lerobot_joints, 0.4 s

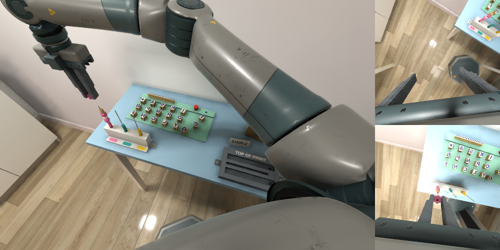R joints 96 -6 -84 66 -87 97 -74, 626 149 266, 0 0 -100, -55 -84 0, 21. L joints 119 76 -86 117 -68 115 -134, 424 458 389, 0 0 -100, 0 -100 0, 128. Torso joints 824. Base. Camera 126 -22 633, 56 -21 -80, -35 -94 0
{"right_j1.pos": 96.3, "right_j2.pos": -6.0, "right_j3.pos": -83.8, "right_j4.pos": 66.1, "right_j5.pos": -86.8, "right_j6.pos": 97.5, "right_j7.pos": -74.0, "right_grip.pos": 17, "left_j1.pos": 118.6, "left_j2.pos": 76.1, "left_j3.pos": -85.8, "left_j4.pos": 116.5, "left_j5.pos": -68.2, "left_j6.pos": 114.9, "left_j7.pos": -134.4, "left_grip.pos": 100, "t1.pos": 824.1, "forward.pos": 0.0, "left.pos": 0.0, "turn_left.pos": 0.0}

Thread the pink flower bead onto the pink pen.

{"right_j1.pos": 94.0, "right_j2.pos": -5.5, "right_j3.pos": -85.2, "right_j4.pos": 67.4, "right_j5.pos": -88.3, "right_j6.pos": 95.5, "right_j7.pos": -73.6, "right_grip.pos": 12, "left_j1.pos": 118.6, "left_j2.pos": 76.1, "left_j3.pos": -85.8, "left_j4.pos": 116.5, "left_j5.pos": -68.2, "left_j6.pos": 114.9, "left_j7.pos": -134.4, "left_grip.pos": 100, "t1.pos": 824.0, "forward.pos": 0.1, "left.pos": 0.1, "turn_left.pos": 0.0}
